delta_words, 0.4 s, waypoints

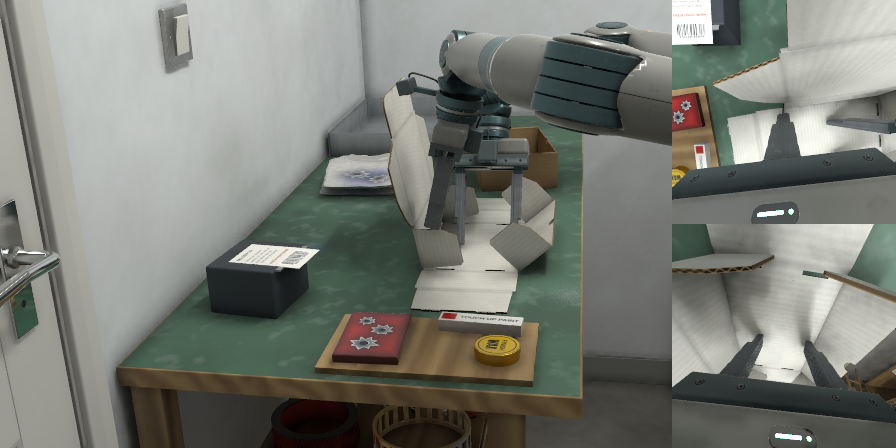R 218 524 1412, -11 89 -44, 97 0 -25, 76. L 121 455 1321, -22 97 6, 24 0 97, 0. Base. Camera 543, -2 32 95, 100 7 0

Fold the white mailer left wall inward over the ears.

R right 1 down 17 away 1 tipaway 1 tipright 1 open 1 L right 3 down 6 near 1 tipright 1 open 1 B500500500
